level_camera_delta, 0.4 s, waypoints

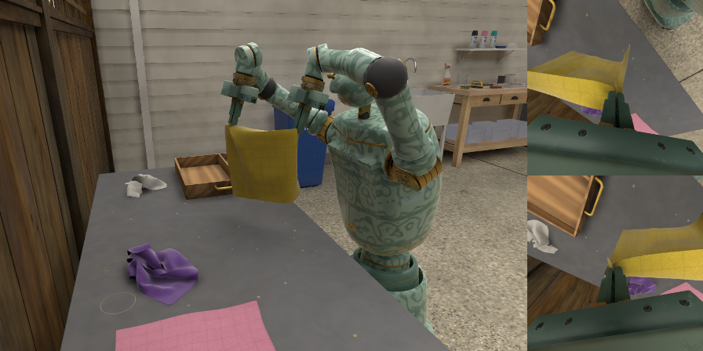R -101 238 1217, -25 96 -11, 87 18 -46, 2. L 104 241 1105, -28 95 -11, 76 15 -63, 2. Base. Camera 563, 0 33 94, 100 0 0

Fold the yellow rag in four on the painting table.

R499500500500500501501 L500500499500500500501
